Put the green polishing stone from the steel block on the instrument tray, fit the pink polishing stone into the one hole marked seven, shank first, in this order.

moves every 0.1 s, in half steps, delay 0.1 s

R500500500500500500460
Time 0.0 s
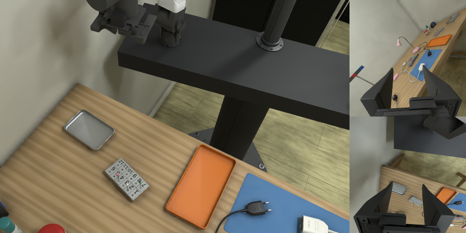C556 R485658414501600500596499471075 L643654351416514447466564569075

R500506473490502502460
R499516429478504504460
R504526388468504506474
R511532359462502506500
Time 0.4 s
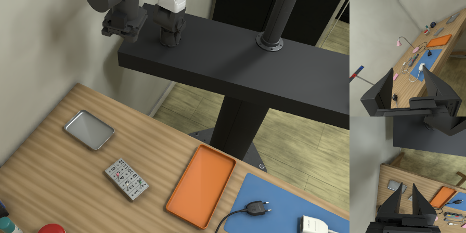C556 R486658411500600497596499472017 L643654351416514447466564569075

R514536343459500506500
R517538338458498508500
R515540336459496509500
R512538334459496509500
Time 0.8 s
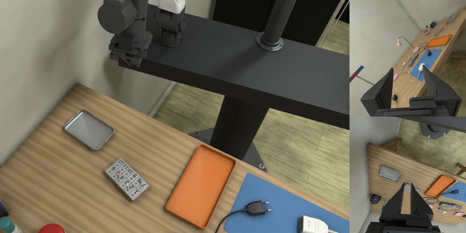C556 R489665389498598481597498477017 L643654351416514447466564569075

R511534332461496511500
R511530332461496511500
R513526332460496512500
R514528335460496512500
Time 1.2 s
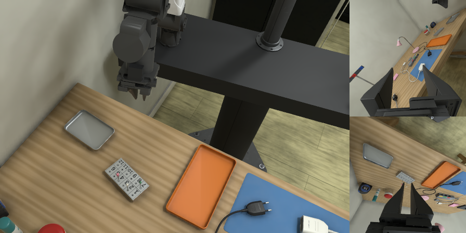C556 R493671368496594467598498482017 L643654351416514447466564569075

R517530340461496511500
R517532349465496509500
R517532367471496509500
R514528392478496507500
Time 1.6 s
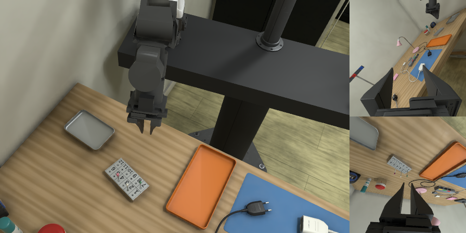C556 R497677348495589455599499487017 L643654351416514447466564569075

R509520424
R503510452
hold
hold
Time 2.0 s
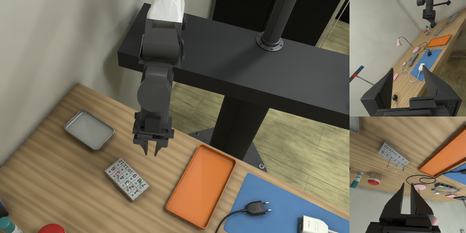C556 R498679340495587450599500489017 L643654351416514447466564569075

R497500489
R495512488499502499500
R492526482501504496500
R486544477505504494500
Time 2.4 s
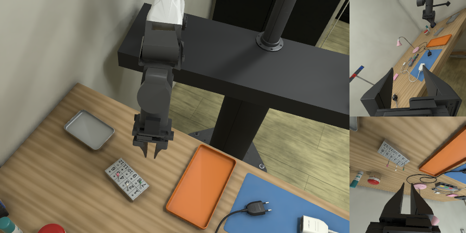C556 R498681339494587450599500488017 L643654351416514447466564569075

R483558468508504494500
R481562464508504494500
R482560463507504495500
R487548470503502497500
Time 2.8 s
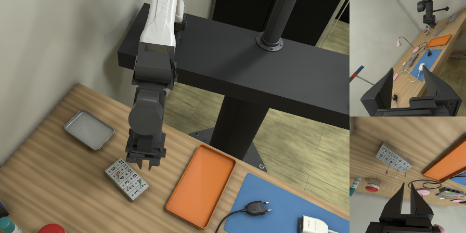C556 R495690335495589456599499486017 L643654352416514447466564569075

R490536475500500500500
R493526483500498500500
R495518488
R497512492
